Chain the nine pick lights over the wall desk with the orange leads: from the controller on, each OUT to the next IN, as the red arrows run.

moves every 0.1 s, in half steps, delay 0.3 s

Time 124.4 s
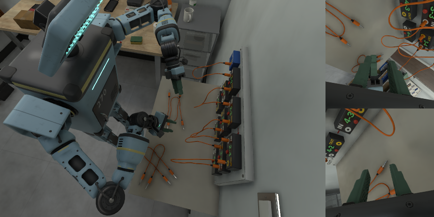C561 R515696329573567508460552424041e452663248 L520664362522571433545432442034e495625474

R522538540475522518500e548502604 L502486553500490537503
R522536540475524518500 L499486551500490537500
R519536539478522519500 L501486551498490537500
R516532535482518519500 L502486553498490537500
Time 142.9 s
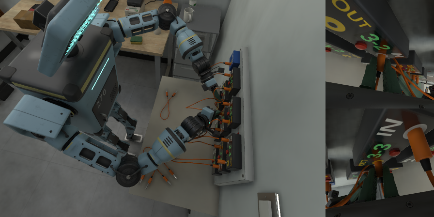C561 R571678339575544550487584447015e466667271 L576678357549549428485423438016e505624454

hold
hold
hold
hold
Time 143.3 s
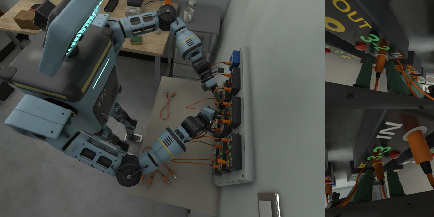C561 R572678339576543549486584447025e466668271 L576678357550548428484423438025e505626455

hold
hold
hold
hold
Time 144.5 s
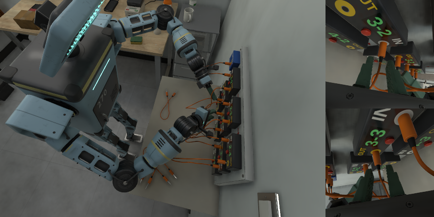C561 R562677338576543549486584447025e461671266 L567676362550548428484423438025e501631465

R391484498496496501500e454510461 L405480551500500508500
R395490508494492501500e464504467 L409482552499498515500
R423510524486484503500e488496482 L433494546500494525500
R456530541478476503500e513488501 L461504536499492533500
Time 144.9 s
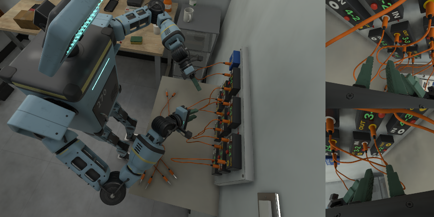C561 R538673337576543549486584447025e450675255 L547671373550548428484423438025e488633482

R481538550476470503500 L482510529498492537500
R491540549476470501500 L488512527499490539500
R491540551475470500500 L486512528499490539500
R489540550475470500500 L486510528498490537503
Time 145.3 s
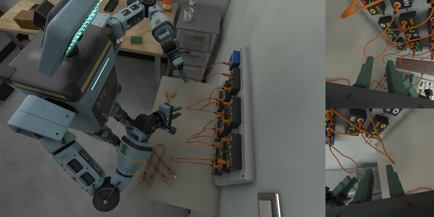C561 R521674342570549552492578438025e447675251 L532669383545556430500422438025e478630492

R491538549475470498500 L488508527498490537500
R493538549474470496500 L490508527499490539504
R495540548476470493500 L492510527499490539500
R495540548476470493500 L491510525500490537500
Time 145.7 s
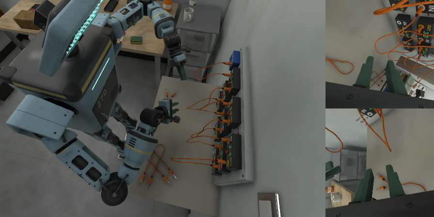C561 R519683353557560557507565424025e454672256 L529672389532566432527425440027e475628494

R493538549478472493500 L491510525500490537500
R493538549477472491500 L494510526498490537505
R493538549477470489500e530486540 L494510526498490537500
R493538549478470486503e528486543 L494508526498490537500
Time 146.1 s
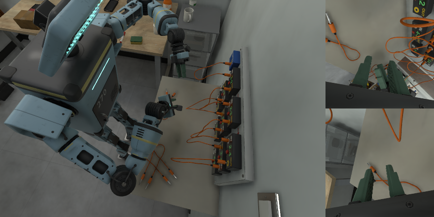C561 R518692363547568556528549418025e461669264 L527674395517573434552436443031e474628495

R493538549480470486500 L494510526498490537500
R493540549480472486500 L494510526498490537505
R493538549482472484500 L494510526500490537500
R493538549482470484500 L494510526500490537500
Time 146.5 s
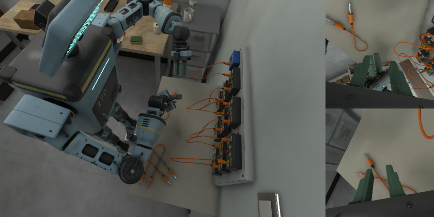C561 R516701375540574554552529420028e469667276 L525676401499575434574456449036e474629495

R495534542484474485500 L494510526498490537500
R495528534489480486500 L493512530498490535500
R495524530491482488500 L488518548499490533500e491502506
R494522528491482490500 L482524566500492527500
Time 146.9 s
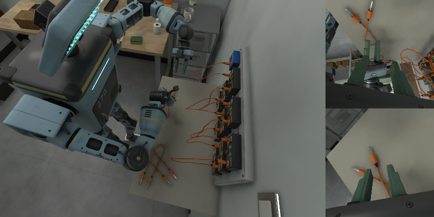C561 R515709385537577552570514430028e471666283 L524678406485572433586476455041e475630494

R496514519494488493500 L482524572500496516500
L484524563
R500500500 L491514539
L497504513500500500500
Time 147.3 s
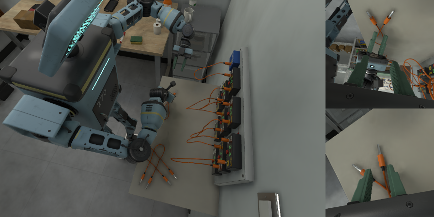C561 R514715392537578551580501440028e473666290 L522681417473567431592497461041e473631496

hold
hold
R510510498500502500500
R518522496500504500500
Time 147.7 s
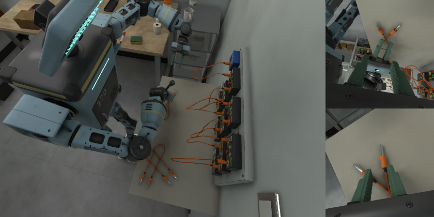C561 R514715393537578551581500442028e473666291 L520685426471565430592500462041e468632499

R517528504
R513526513
R512522516
R509518512
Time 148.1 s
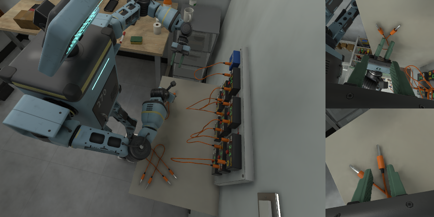C561 R516718392537578550580500440028e473667292 L520685426471566430592500462041e468632499

R504512507
hold
hold
R500500500500500500472
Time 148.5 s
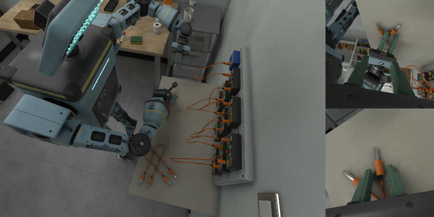C561 R519723395537578550580500440028e472669296 L520685426471566430592500462041e468632499

hold
hold
hold
hold
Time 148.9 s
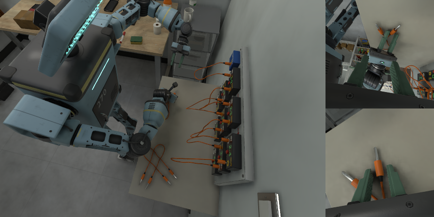C561 R519723395538578550580500440014e472669296 L520685426471566430592500462041e468632499

hold
R502462502502502502500e511478493
R502422502505504505500e518460490
R505398503509510510500e519454492 L500500500
R506392507512516516500e518458496
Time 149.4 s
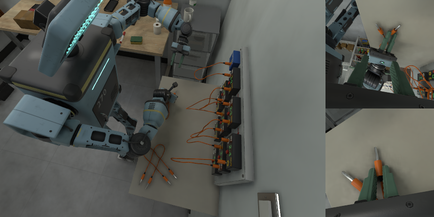C561 R519720396538578551580501440012e473668296 L520685426471566430592500462041e468632499

R508390508517518519500e516462498
R508388508519518520500e512464499
R510386508521520520500e511464502
R509388510521520520500e511464504
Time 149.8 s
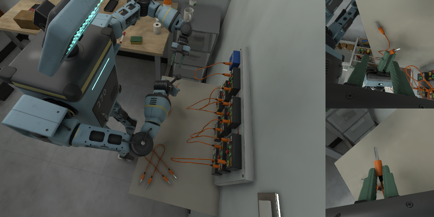C561 R520700397535577553574512433012e476660295 L520685426471566430592500462041e468632499

R509390510521520518500
R509386510522520517500
R509386510524520517500
R510388508524522515500
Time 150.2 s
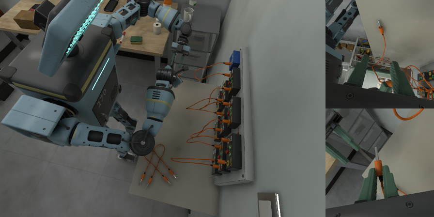C561 R522672399533573560558535426012e479651295 L520685426471566430592500462041e468632499

R510386508524522513500e507458511
R509386510525520513500e507456511
R509384510527520512500
R510388510527522512500 L497502495
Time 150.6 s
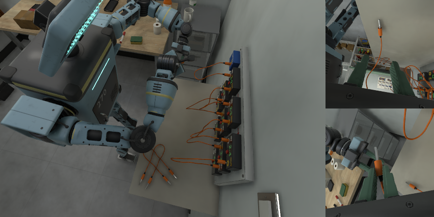C561 R524650400534566567542553426012e481645297 L520685426471566430592500462041e468632499

R509384510527522510500 L484498465
R508388508527520508500 L471498435
R508400506524518507500 L482500430
R507420505520514506500e499462513 L500500445
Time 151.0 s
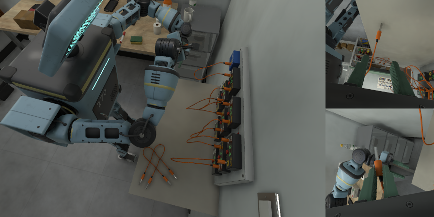C561 R526625403540555573525570433012e482636300 L519685424471566430592500462041e468632499

R505456505511508502500 L508500472
R503486503 L504500491
hold
R500500500500500500500
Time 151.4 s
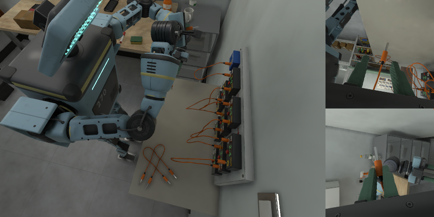C561 R527605404547545576514581443012e482626305 L516685411471566430592500461041e473633496

hold
R500500498
hold
hold
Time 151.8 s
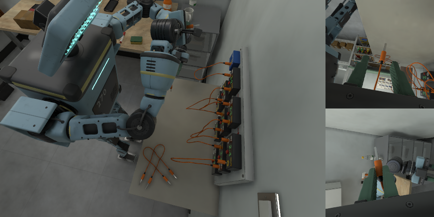C561 R527604404547545576514581443012e482626305 L516685411471566430592500462041e473633496

hold
hold
hold
hold
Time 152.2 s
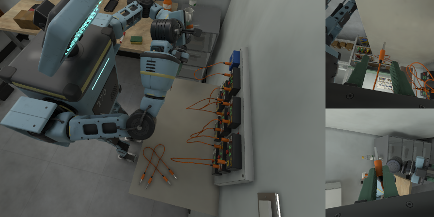C561 R527604404547545576514581443012e482626305 L516685411471566430592500462041e473633496

hold
hold
hold
hold
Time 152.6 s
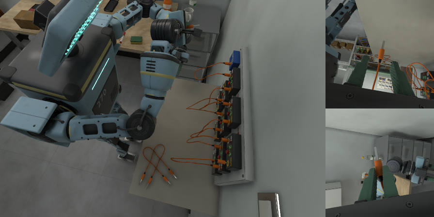C561 R527605404547545576514581443012e482626305 L516685411471566430592500462041e473633496

hold
hold
hold
hold
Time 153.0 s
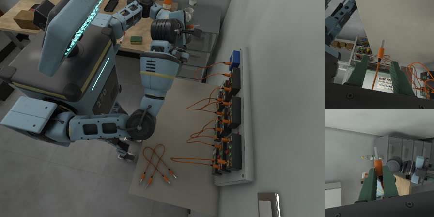C561 R527605404547545576514581443012e482626305 L516685411471566430592500462041e473633496

hold
hold
hold
hold
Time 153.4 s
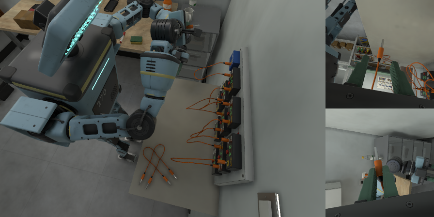C561 R527605404547545576514581443012e482626305 L516685411471566430592500462041e473633496

hold
hold
hold
L491518471492500500500
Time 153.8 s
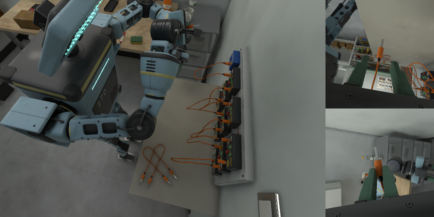C561 R527605404547545576514581443012e482626305 L516685411471566430592500462041e473633496

L483534442486500501500e521512485
L480540439490500502500e525512482
L483534451e521510485
L486528466e516508488
L491518478
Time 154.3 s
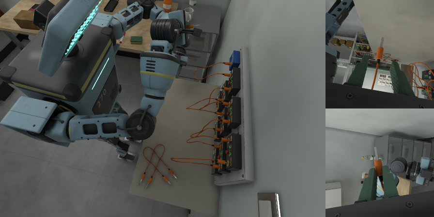C561 R527605404547545576514581443012e482626305 L514688405471562427592498461041e475634494

L495508489
hold
hold
L500500500498500500460
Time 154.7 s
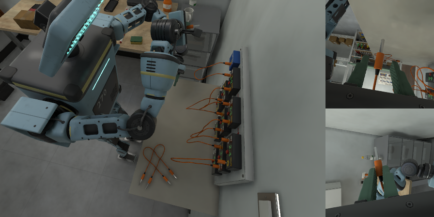C561 R527604404547545576514581443012e482626305 L512694396471560426592498462041e479636491

hold
hold
hold
hold
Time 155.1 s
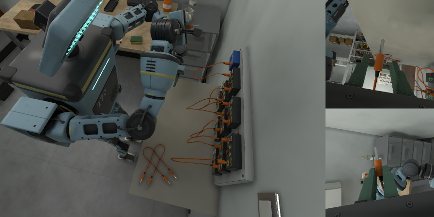C561 R527605404547545576514581443012e482626305 L511695396471560426592498462032e479636491

hold
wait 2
R495536477500508500500 L504500501502504483500
R492572455502514502500 L509498502503508469500
R489588443502516502500 L512498499502508465500
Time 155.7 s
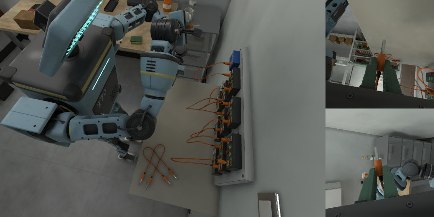C561 R527605404547545576514581443012e482626305 L511695396471560425592498462012e479636491

R487586443502516502500 L514498499502508465500
R486588448500516500500 L515498503504508464500
R486588450500514500500 L515498503502508465500
R487586452502514502500e474562449 L515498501502508465500
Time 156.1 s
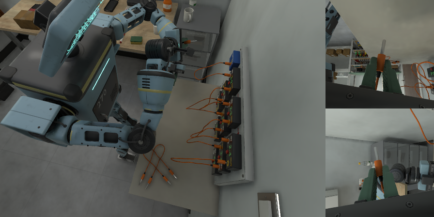C561 R525622393555544571507582444012e481641293 L514695396482567428587476456012e477635493

R485590452502516502500 L515498501502508465500
R483590455500516500500 L515498501502508465500
R484590457500516502500 L515500501502508465500
R484590458502516502500 L516498500504508464500
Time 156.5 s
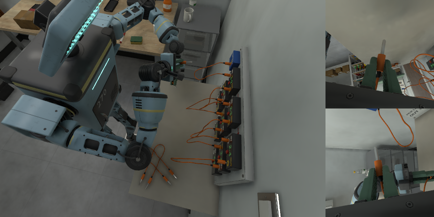C561 R522639384562543565501583444012e477652284 L516694396495571430576457451012e475634494

R485594460502516500500e454564468 L518498500504508464500
R492594463500516500500e453560472 L522498499502510465500
R503592467500516500500e452556478 L525500500502510465500
R528582477502514500500e463542490 L525500500502508465500
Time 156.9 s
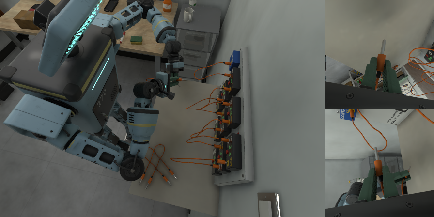C561 R518661373570543557493583445012e466671274 L521694397512572431556438445012e472634496

R551568488502510500500e480528503 L525500500502508465500
R559546499 L527500500502508465500
R555528506 L526500498502508465500e502498500
R532510507 L524498499502508465500
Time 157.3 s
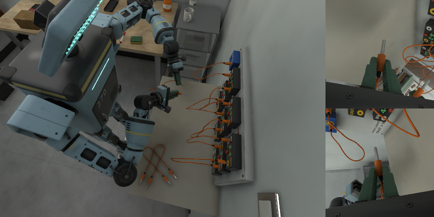C561 R522678368575542551489584447012e459679271 L525693396525568431537428442012e472634496

R511502502 L524498499502508465500
L526500498504508464500
L532500495504508464500
R500500500 L547508483501506469500
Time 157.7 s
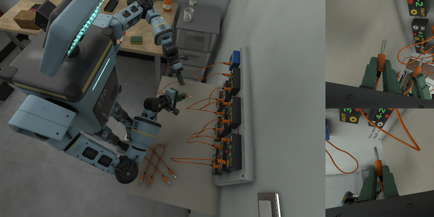C561 R531683369576542550488584447012e459680274 L531693396539559430509422439012e472635497

L563516469500506475500
L576524456500504484500
L583528448
R500500500 L573526450
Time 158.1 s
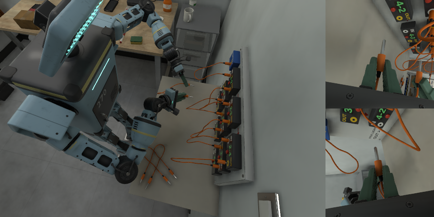C561 R531683369576542550488584447012e459680274 L541695392548550428488423438012e476640493

L559520462
L532512480
hold
hold
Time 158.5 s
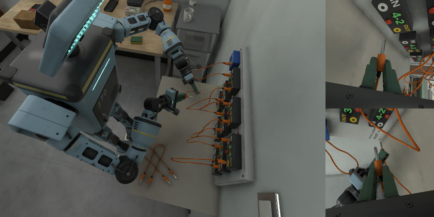C561 R531683369576542550488584447012e459681274 L555700383549549428485423438012e487644483

hold
L500500500
hold
L518506500
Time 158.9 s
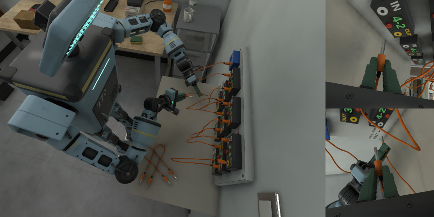C561 R531683369576542550488584447012e459680274 L558701381550549428485423438012e490645479

L549516501500502500500
L567514499
L563504496
L544500494
L532500495
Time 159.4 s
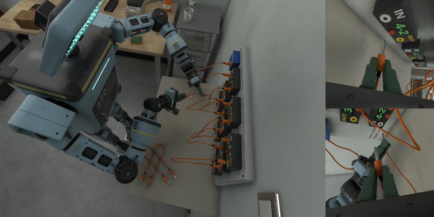C561 R531683369576542550488584447012e459681274 L565703381549549428485423438012e493642475

L525500494
L525500494
L525500494
L525498494
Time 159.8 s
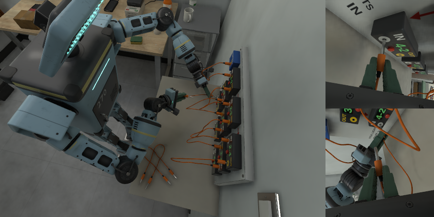C561 R531683369576542550488584447012e459681274 L574704380549549428485423438012e501634465

L527498494
L527498494502498498500
L531498493
L531498493
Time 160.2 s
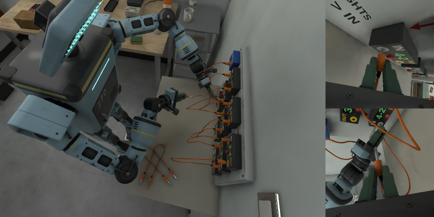C561 R530683369576542550488584447012e459681274 L578704379548549428485423438012e504631457

L525498494e504506483
L527496494e505510485
L529496493
hold
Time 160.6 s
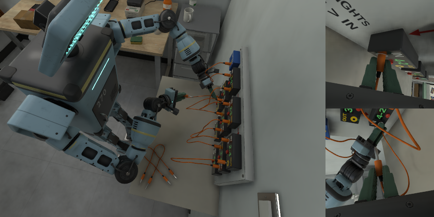C561 R530683369576542550488584447012e459680274 L581704378549550428485424437012e505630455

hold
hold
L516498496
L504498499497498497512
L502498500
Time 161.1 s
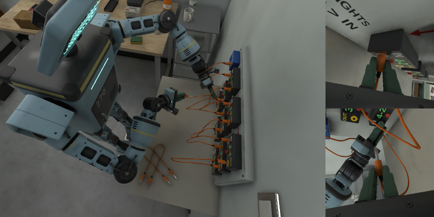C561 R530683369576542550488584447012e459680274 L581704378548550428485424437013e505631454

L500500498
hold
hold
hold
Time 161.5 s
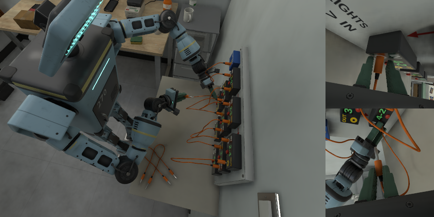C561 R531683369576542550488584447012e459680274 L582704378549549428485423438025e505632456

hold
hold
hold
hold
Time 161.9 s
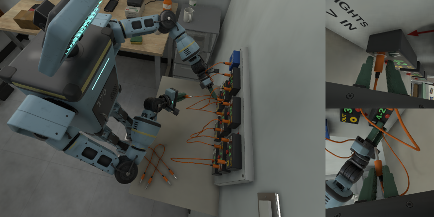C561 R531683369576542550488584447012e459680274 L581703378549548428485423438025e504632457

L458498516
L417494531
L401488541
R499494506 L402484539500500500500
R505468532 L403486534
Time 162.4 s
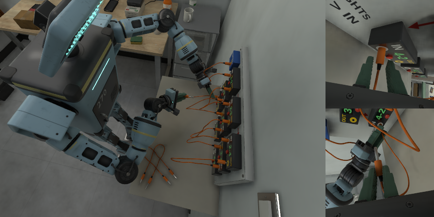C561 R531683368576542550488584447012e459680274 L575703380549549428485423438025e503633461

R514442560 L403488534
R537442572e553460572 L404488538
R562460564e549456569 L405488540
R584488546e534464560 L409490543
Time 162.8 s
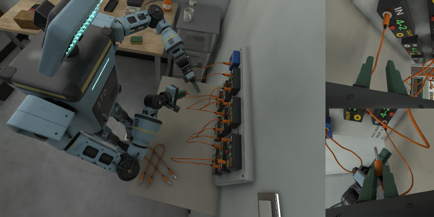C561 R532676375576542550488584447012e464678281 L551699390550549428485423437025e483642487

R595512530500500500500e524470552 L421494549
R586522519 L451502556
R569520515 L482508555
R541512507 L498506535
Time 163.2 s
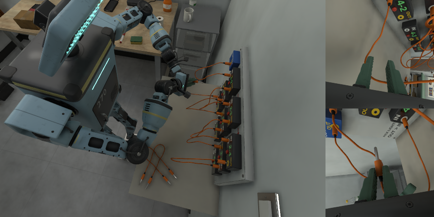C561 R549673386576543550488584447012e472669294 L532697400550549428485424437025e465642499

hold
hold
hold
hold
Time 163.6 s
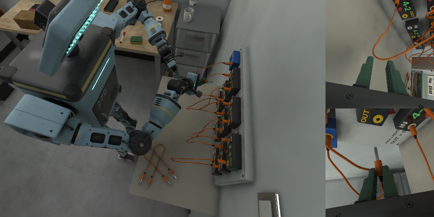C561 R559675389576543550488584447012e474667300 L530698408550548428484423438025e460638502

hold
hold
R500502502
hold
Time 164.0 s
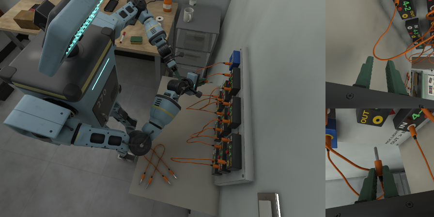C561 R559675388576543550488584447012e474667299 L530698408550549428485423438025e460638502

hold
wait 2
R529512483
R556520469
R561516470e511478502
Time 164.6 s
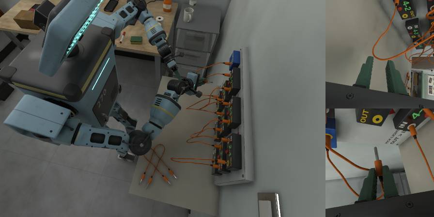C561 R559676389576543550488584447012e474667300 L530698408550549428485423438025e460638502

R549504483e512474509
R535500492e509478512
R526498496e507484513
R524500497e505486513
